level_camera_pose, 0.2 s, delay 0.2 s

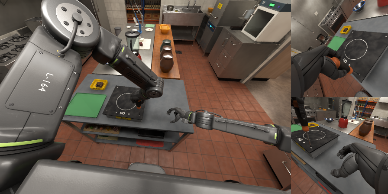R 152 549 274, -52 85 -5, -11 -1 99, 44, tips 13 11 105, 20 68 105, 6 68 105, -8 34 55, -18 33 50. L -42 465 334, 0 100 0, 90 0 -44, 25, tips 13 -19 104, 20 -57 106, 5 -58 105, -9 -36 47, -18 -35 43. Base. Head 6 51. Camera 722, 0 78 62, 100 0 0
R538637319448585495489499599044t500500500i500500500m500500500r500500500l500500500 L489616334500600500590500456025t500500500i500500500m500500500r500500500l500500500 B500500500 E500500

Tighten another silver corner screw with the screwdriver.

Rr500500499 L489617333500600500548500412010t501480494i499509498m500510497
